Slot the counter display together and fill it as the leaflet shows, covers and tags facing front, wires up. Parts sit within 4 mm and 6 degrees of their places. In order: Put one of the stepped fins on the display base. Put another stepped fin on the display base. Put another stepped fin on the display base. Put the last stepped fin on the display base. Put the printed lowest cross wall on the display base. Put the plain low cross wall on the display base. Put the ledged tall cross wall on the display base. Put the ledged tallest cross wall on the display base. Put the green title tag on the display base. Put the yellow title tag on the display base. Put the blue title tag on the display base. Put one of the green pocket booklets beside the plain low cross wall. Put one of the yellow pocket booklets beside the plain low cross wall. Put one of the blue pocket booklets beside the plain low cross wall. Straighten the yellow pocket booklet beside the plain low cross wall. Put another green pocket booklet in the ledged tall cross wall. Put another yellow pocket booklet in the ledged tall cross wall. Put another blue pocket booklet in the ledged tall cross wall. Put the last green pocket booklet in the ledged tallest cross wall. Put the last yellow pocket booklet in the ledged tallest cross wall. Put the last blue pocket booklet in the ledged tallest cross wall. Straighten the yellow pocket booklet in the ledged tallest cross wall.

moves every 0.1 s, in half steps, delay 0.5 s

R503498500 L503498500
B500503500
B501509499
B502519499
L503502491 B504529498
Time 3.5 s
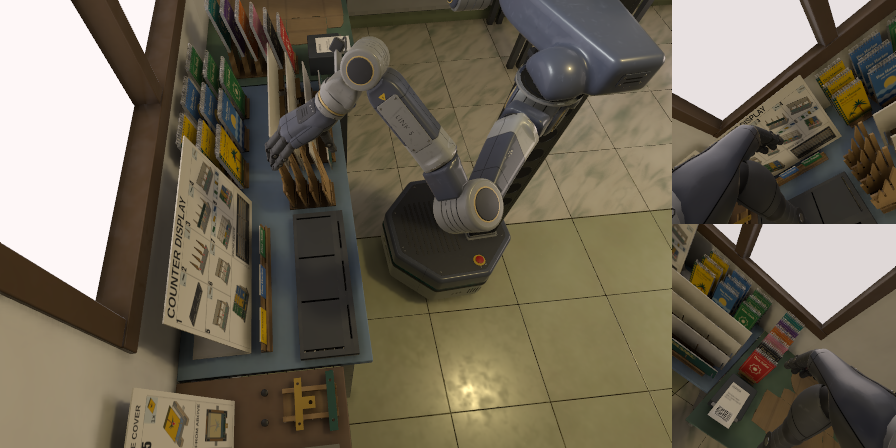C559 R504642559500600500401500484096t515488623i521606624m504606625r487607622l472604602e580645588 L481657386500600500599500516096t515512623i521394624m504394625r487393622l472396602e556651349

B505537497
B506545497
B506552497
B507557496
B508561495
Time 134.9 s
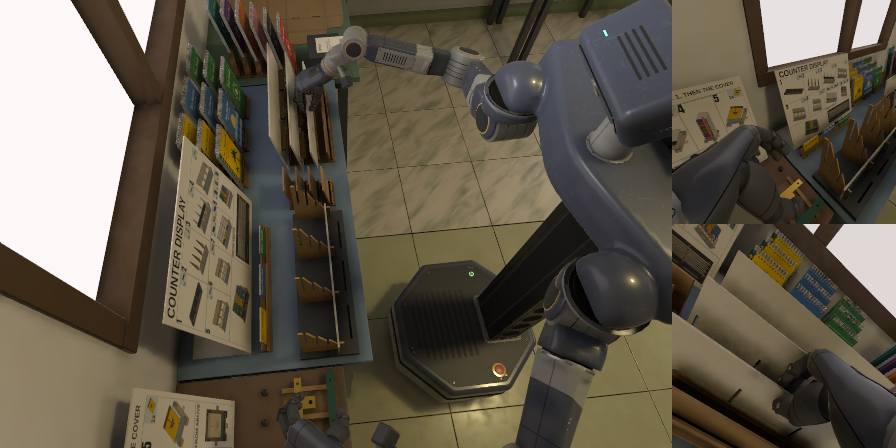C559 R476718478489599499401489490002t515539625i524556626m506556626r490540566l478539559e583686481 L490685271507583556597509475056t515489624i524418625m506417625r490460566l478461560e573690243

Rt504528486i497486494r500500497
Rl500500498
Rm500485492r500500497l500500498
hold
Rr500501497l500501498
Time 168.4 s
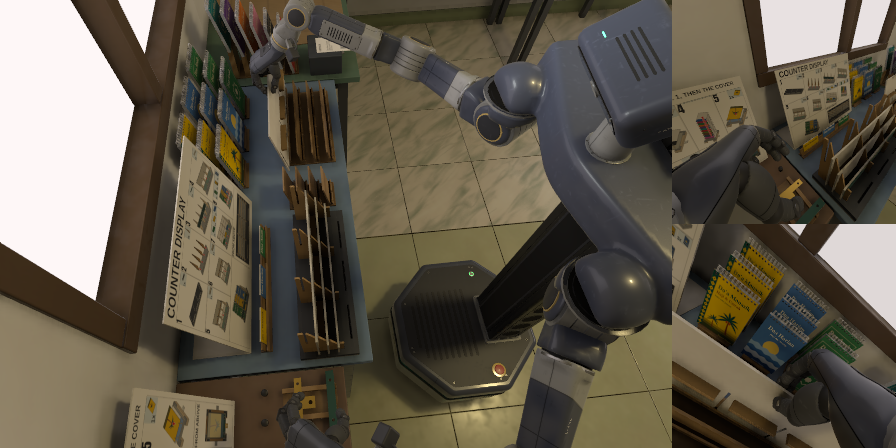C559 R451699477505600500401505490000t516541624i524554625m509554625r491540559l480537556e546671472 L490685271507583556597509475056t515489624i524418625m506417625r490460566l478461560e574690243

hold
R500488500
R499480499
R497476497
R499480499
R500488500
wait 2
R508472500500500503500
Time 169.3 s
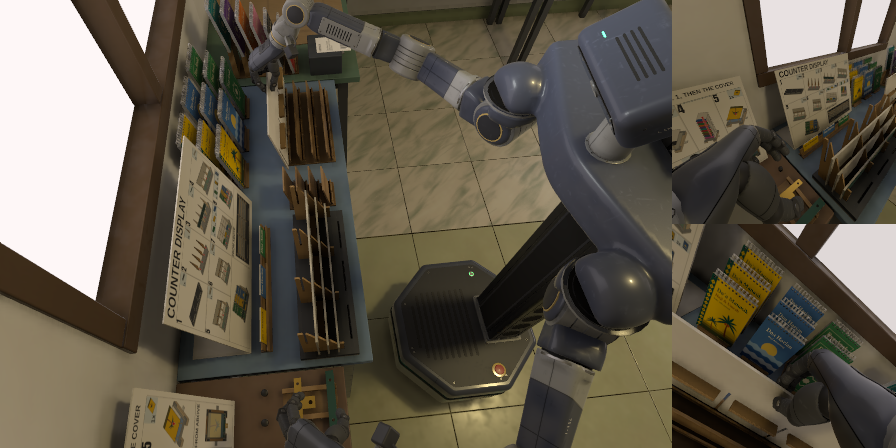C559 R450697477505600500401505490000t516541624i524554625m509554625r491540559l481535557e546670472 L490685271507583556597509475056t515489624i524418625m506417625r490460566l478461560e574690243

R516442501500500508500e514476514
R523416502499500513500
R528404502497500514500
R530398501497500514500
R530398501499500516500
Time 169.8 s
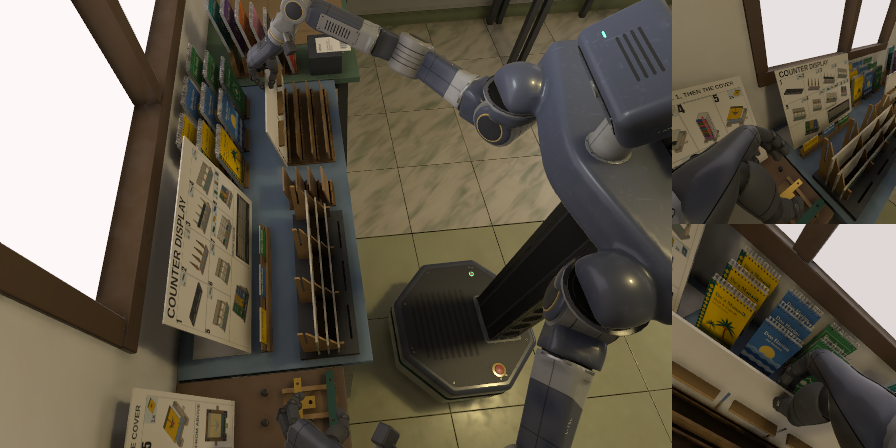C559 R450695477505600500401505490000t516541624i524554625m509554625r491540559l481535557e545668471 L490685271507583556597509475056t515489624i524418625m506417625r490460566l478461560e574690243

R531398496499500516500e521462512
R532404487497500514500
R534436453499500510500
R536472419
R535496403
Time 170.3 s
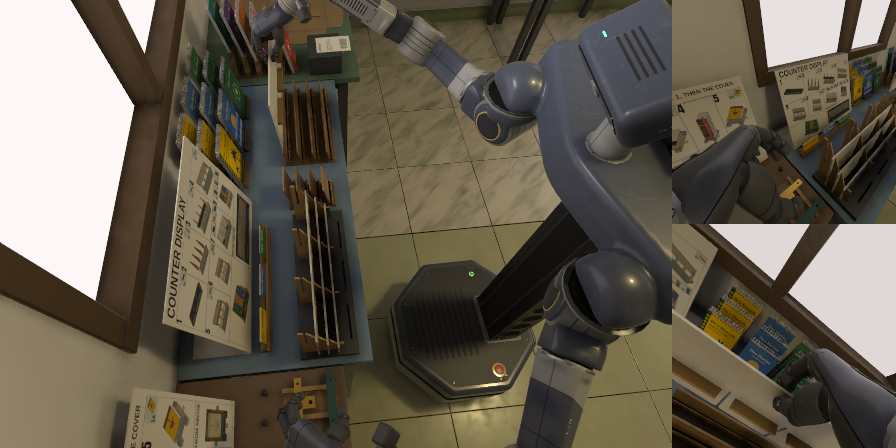C559 R455670478493600499401493490000t516541624i524554625m509554625r491540559l481535557e550661475 L490684271507583556597509475056t515489624i524418625m506417625r490460566l478461560e574690243

R532504400e506510503
R530506399e500500500
R529504398e489496495
R525502396e477496489
R519502396e474486486
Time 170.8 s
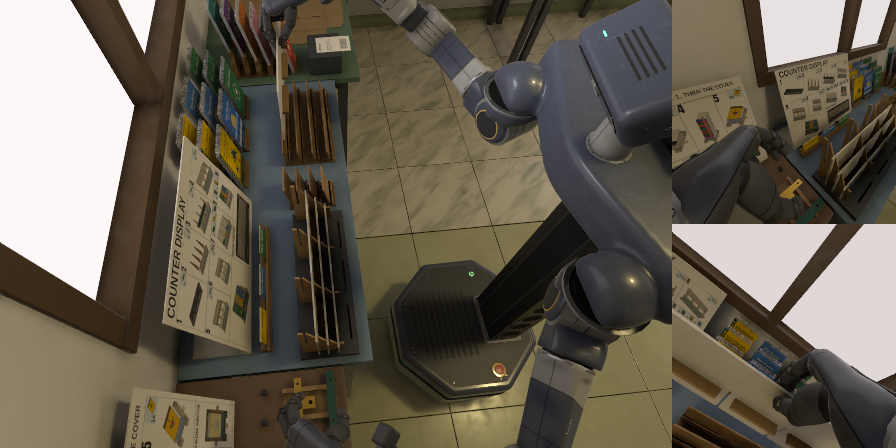C559 R464653465484599499402483490000t516541624i524554625m509554625r491540559l481535557e556657479 L490684271507583556597509475056t515489624i524418625m506417625r490460566l478461560e574690243

R515500395
R513498394
R513498394
R513498396e454472467
R513498396e450468457
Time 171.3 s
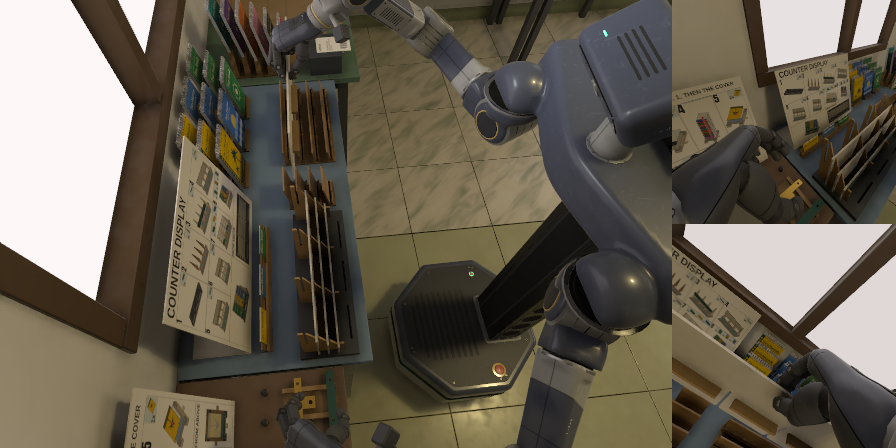C559 R471655437484599499402484490000t516541624i524554625m509554625r491540559l481535557e555657478 L490684270507583556597509475056t515489624i524418625m506417625r490460566l478461560e574690243

R512498395e441480446
R512500395e441480438
R510498397e446474435
R512498398e450472430
R513498396e455472426
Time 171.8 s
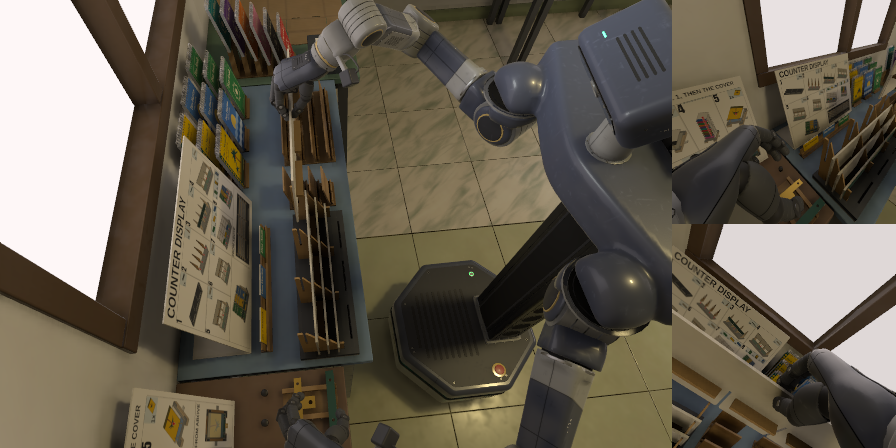C559 R474655408484599499402484490000t516541624i524554625m509554625r491540559l481535557e544651471 L490684270507583556597509475056t515489624i524418625m506417625r490460566l478461560e574690243

R513498396499500501500e459472419
R512498395e463476415
R512498398e468478412
R512502406e476482416
R504514435
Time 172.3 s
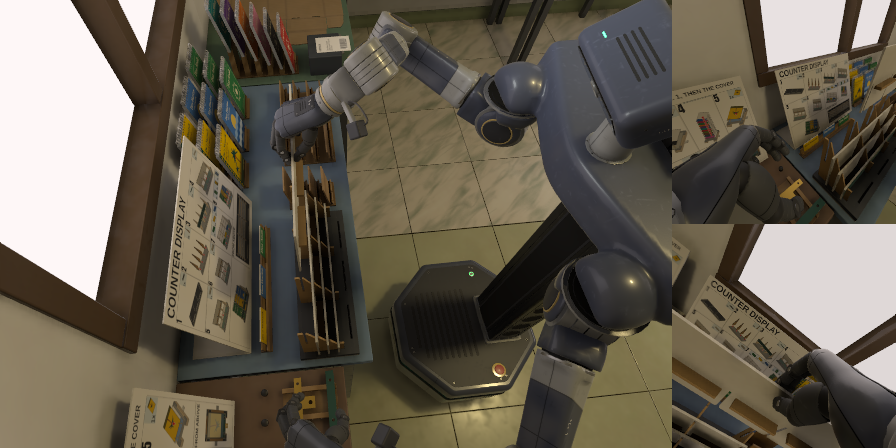C559 R477655379484599499402484490000t516541624i524554625m509554625r491540559l481535557e529643454 L490685270507583556597509475056t515489624i524418625m506417625r490460566l478461560e574690243

R498524468
R497520492
hold
hold
hold
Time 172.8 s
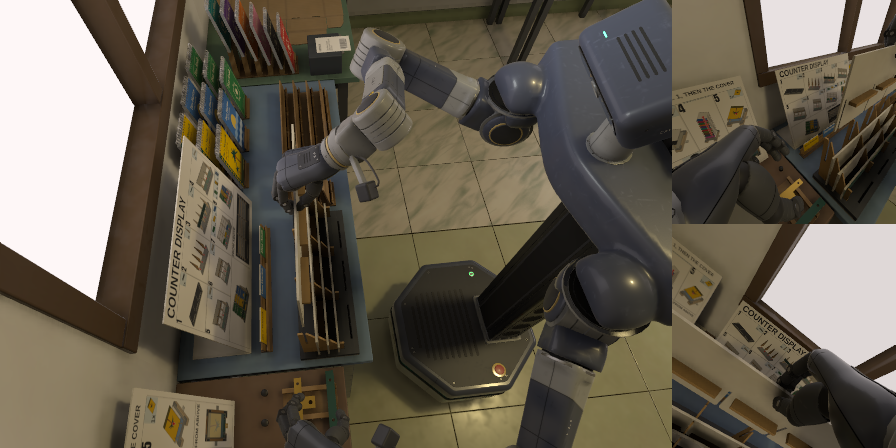C559 R479656351484599499402484490000t516541624i524554625m509554625r491540559l481535557e519637431 L490685270507583556597509475056t515489624i524418625m506417625r490460566l478461560e574690243

hold
hold
R502498504
R502498507
hold
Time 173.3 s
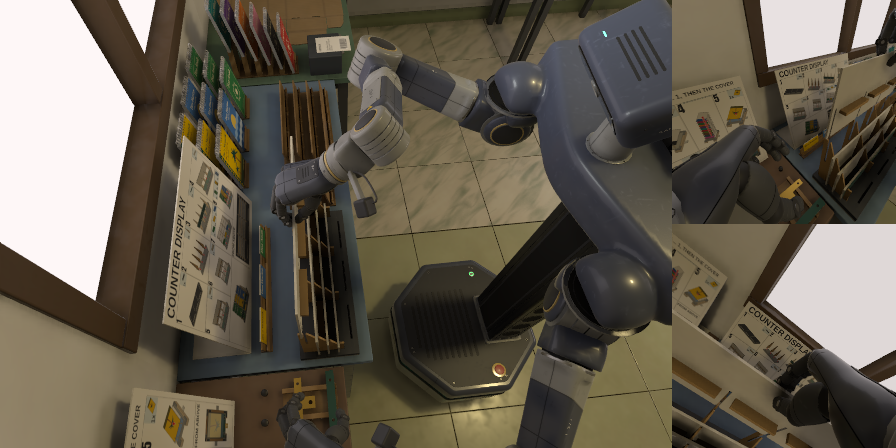C559 R478659349484599498402483490000t516541624i524554625m509554625r491540559l481535557e518638427 L490685270507583556597509475056t515489624i524418625m506417625r490460566l478461560e574690243

hold
hold
R497504500501498496500
R492508500501496493500
R493512502500496494500
R500516503
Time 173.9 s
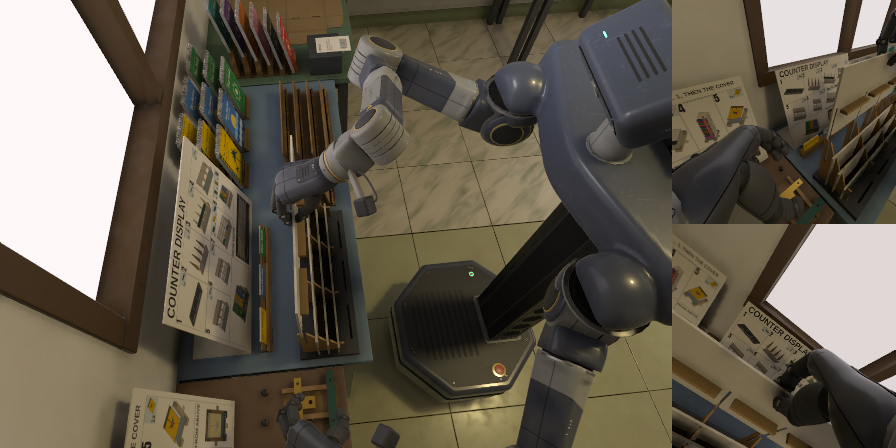C559 R478659349484599498402483490000t516541624i524554625m509554625r491540559l481535557e518638428 L490685270507583556597509475056t515489624i524418625m506417625r490460566l478461560e574690243

R503524503
R503532503
R503540503e497520506
R503546503e499518510
R501548501
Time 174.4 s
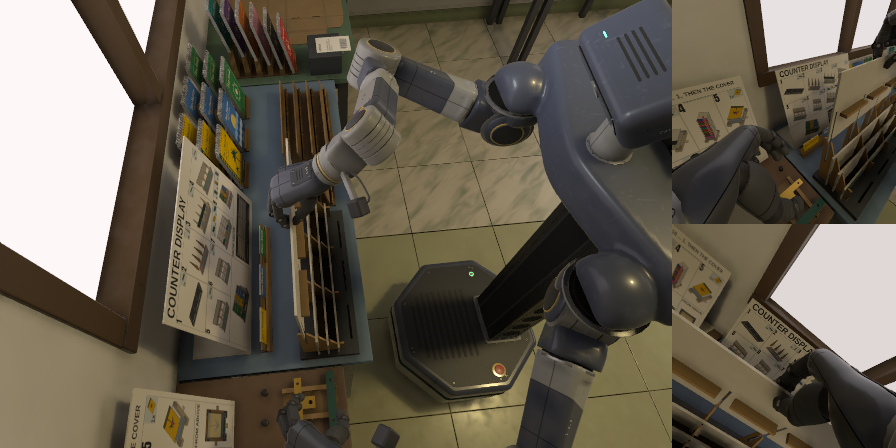C559 R477661349488599499402487488000t516541624i524554625m509554625r491540559l481535557e518640427 L490685270507583556597509475056t515489624i524418625m506417625r490460566l478461560e574690243

R501548501
R503542503
R503538503
R501538501
R503542503e500516506
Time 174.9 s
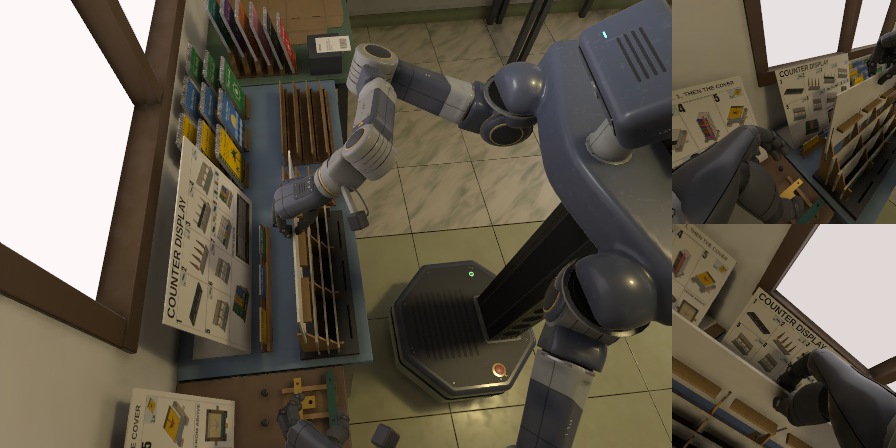C559 R477672349487599499402487488000t516541624i524554625m509554625r491540559l481535557e517644429 L490685270507583556597509475056t515489624i524418625m506417625r490460566l478461560e574690243

R502548504
R500554503
R501556501
R504552501
R503538503
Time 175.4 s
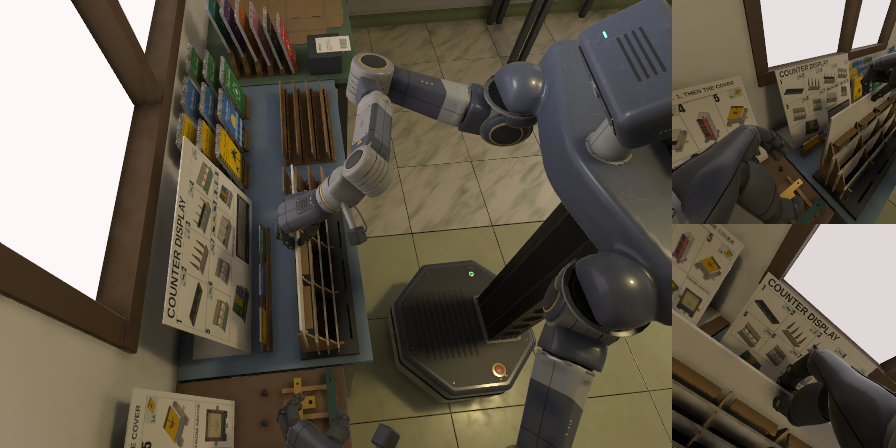C559 R477684349487599498402487488000t516541624i524554625m509554625r491540559l481535557e516651430 L490685270507583556597509475056t515489624i524418625m506417625r490460566l478461560e574690243

R501522501
R501510501
hold
hold
hold
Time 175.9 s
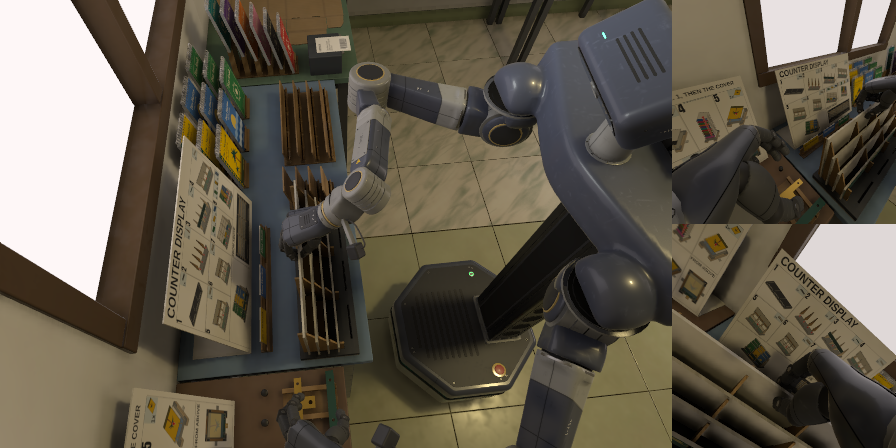C559 R477698349488599499402487488000t516541624i524554625m509554625r491540559l481535557e516658432 L490685270507583556597509475056t515489624i524418625m506417625r490460566l478461560e574690243

Rt501515494i498493497m498493496l500500501
Rt501500500i500499500m500499500l500500501
Rt500499500i500502500m500501500l501500500
Rt500498500i500503500m500503500l501500500
Rt500497500i500504500m500504500
Rt500494500i500506500m500506500r500500502l500501500
Rt499495500i500503500m499504500l499502502
Rm498502500r499501504l499502501
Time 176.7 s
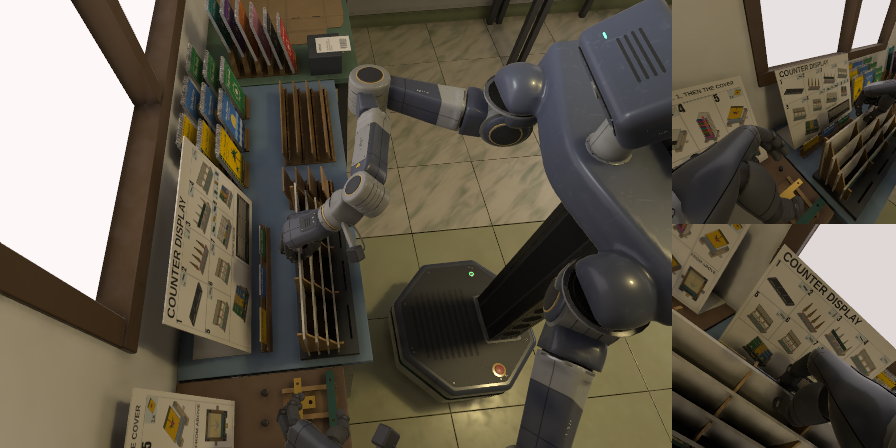C559 R477700349487599498402487488000t516540624i524555625m509554625r491540559l480535558e516660432 L490685270507583556597509475056t515489624i524418625m506417625r490460566l478461560e574690243

Rr499500504l499502502
Rm498500500r500500503l500501500
R503484503r500500502l500501500e499486499
R503456503r500500502l500501500e500470497
R507440501
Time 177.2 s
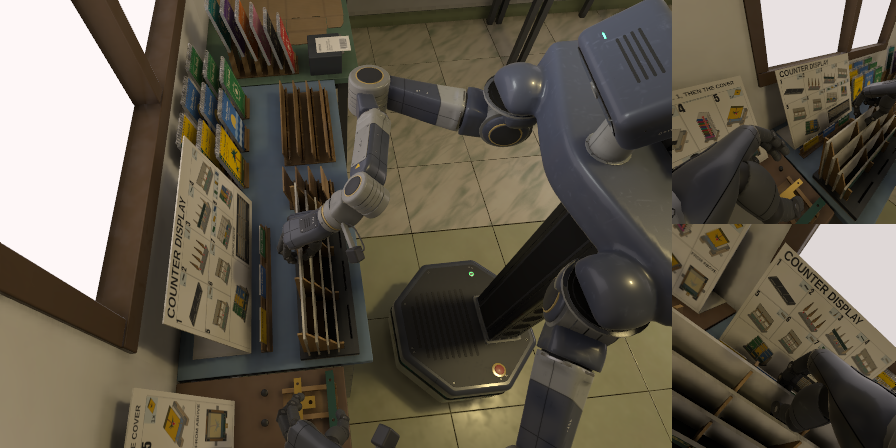C559 R477701349487599499402487488012t516534625i524561625m509561625r491540560l480536558e516660432 L490685270507583556597509475056t515489624i524418625m506417625r490460566l478461560e574690243

R514444503r500500502
R514460503
R509480503
hold
hold
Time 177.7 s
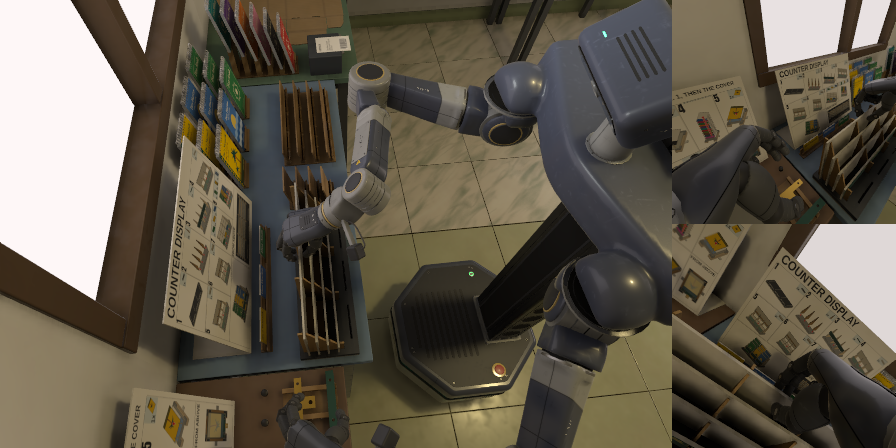C559 R477696349487599499402487488013t515533625i524561625m506561625r490541564l479538559e516657432 L490685270507583556597509475056t515489624i524418625m506417625r490460566l478461560e574690243

Ri500501500
Rt500495501i500507502m500497498
Rt499482502i498521503m499486486
Rt500468501i496532501m499482468
Rt500464498i493534497m500489459
Rt501472496i495524495m501498468
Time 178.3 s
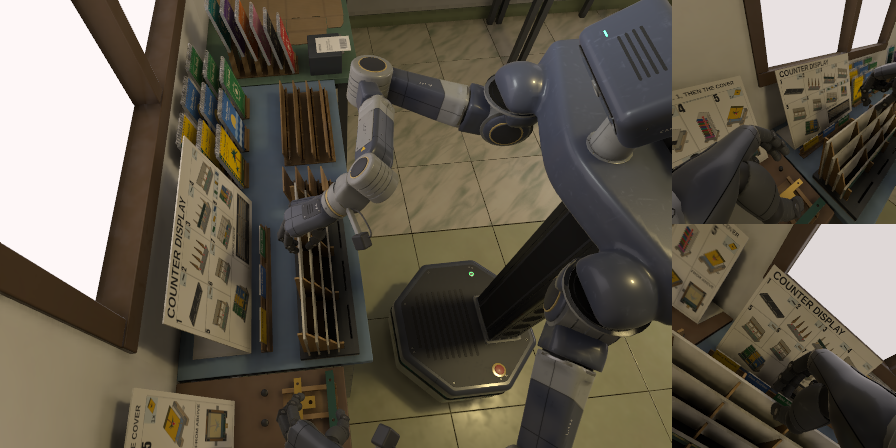C559 R479688349487599499402487488013t515533625i524561625m506561625r490541566l478539560e516653431 L490685270507583556597509475056t515489624i524418625m506417625r490460566l478461560e574690243

Rt500485497i495512497m501501483
hold
hold
R489498512t500505501i500497501
R475496520500500497500t500511501i500484502m500500499
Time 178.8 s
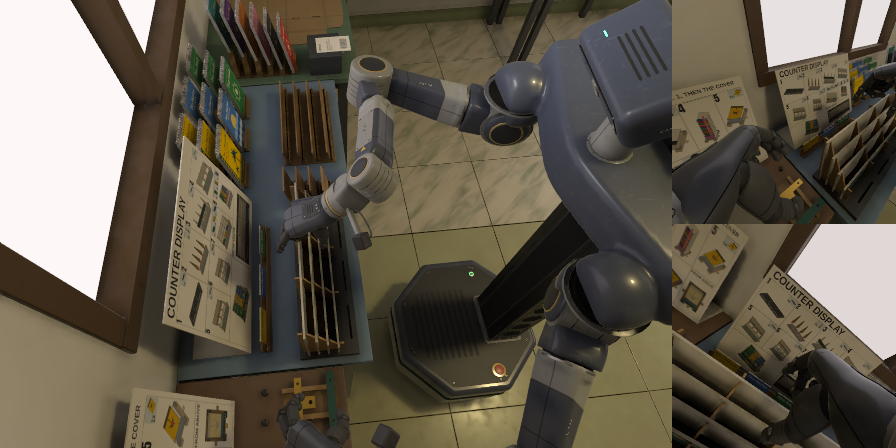C559 R479688349487599499402487488058t515498625i518599626m505543585r490541566l478539560e516653431 L490685270507583556597509475056t515489624i524418625m506417625r490460566l478461560e574690243

R464494529500500494500t500514501i500482502
R457494536501500493500t500513500i500487500e506498517
R451494539500500492500t500512500i500490500e508498521
R449492542500500492500t500513500i500489500e506502517
R447492544500500492500t500513500i500488500e505502513
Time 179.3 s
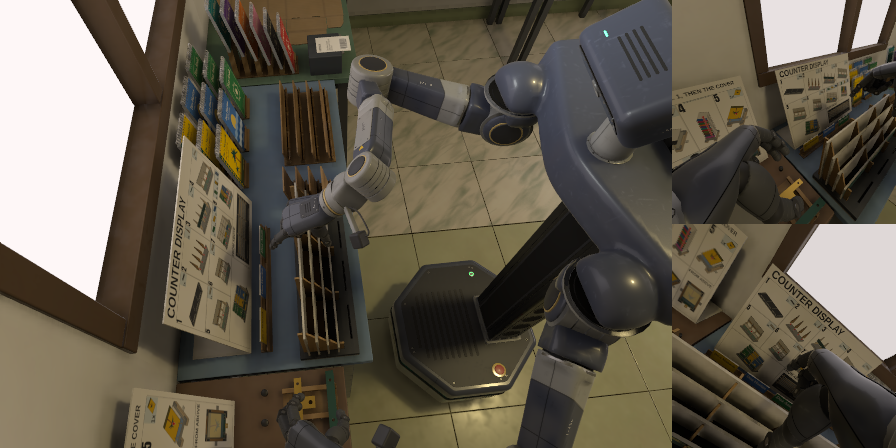C559 R478688350488599499402488488067t515491624i515603624m506544575r490541566l478539560e517653432 L490685270507583556597509475056t515489624i524418625m506417625r490460566l478461560e574690243

R444494544501500493500t500511500i500488500e503502508
R446498542501500493500t500509500i500488500e502504504
R450504541500500492500t500509500i500487500e500504500
R453514538500500494500t500510500i500494500
R460526533500500494500t500505500i500497499
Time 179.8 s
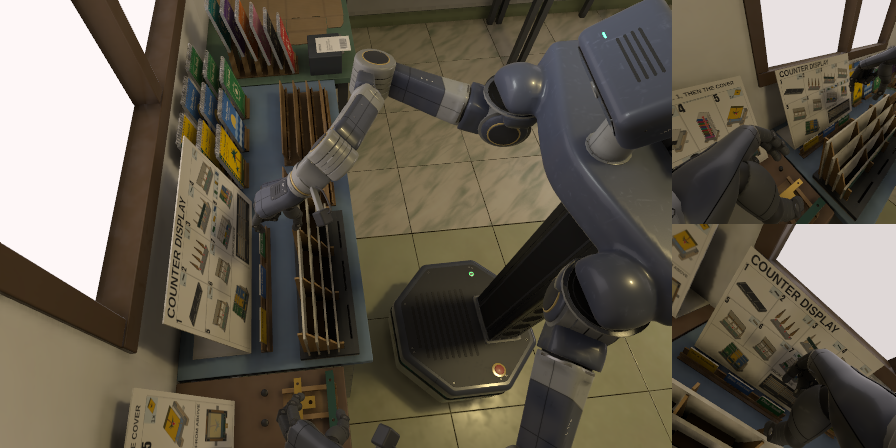C559 R465686360496600499401496488034t515512624i515579626m506544574r490541566l478539560e518654437 L490685270507583556597509475056t515489624i524418625m506417625r490460566l478461560e574690243

R471540525t500507498i501490497m500500499r500500499l500500499
R481550517500500497500t500502500i500498500m500499500r500499500l501500500
R490554510t500504499i500497499
R499554504t501512497i501491497m500500498r500500497l501501498
R501554501t500501500i500501500m500501500r500501500l500501500e501526501
